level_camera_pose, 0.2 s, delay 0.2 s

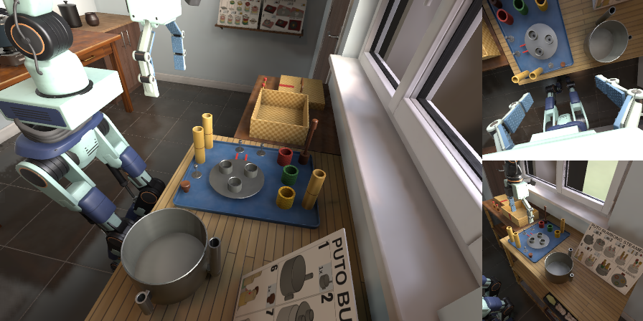R -151 221 512, 0 100 0, -18 0 -98, 138. Base. Camera 586, 4 66 75, 100 -6 0
R462555378500600500482500402138 B500500500

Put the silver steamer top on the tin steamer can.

B524543491
